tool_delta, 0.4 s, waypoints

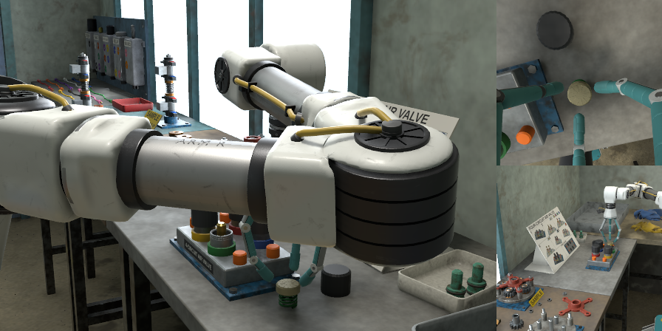R 58 380 843, 0 100 0, -32 0 -95, 46, tips 0 -30 199, 26 14 199, -25 14 199. Camera 433, 0 25 97, 100 0 0

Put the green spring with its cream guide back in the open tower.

R502500532500500500499t500501500i499500500m500500500
